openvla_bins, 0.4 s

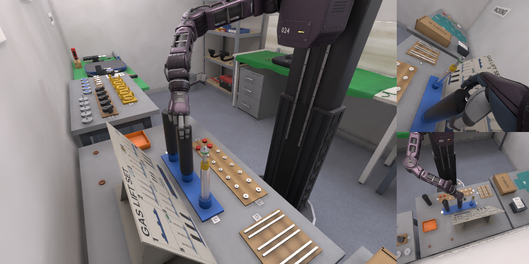R -43 -10 639, 0 84 54, 4 54 -84, 65, tips 13 0 105, 20 78 105, 5 79 106, -8 34 52, -18 34 45. Base. Camera 561, -2 -84 -54

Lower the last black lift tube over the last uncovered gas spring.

127 105 114 128 128 128 204 128 129 128 128 128 128 128 128 128 128 128 128 129 127 130 128 128 128
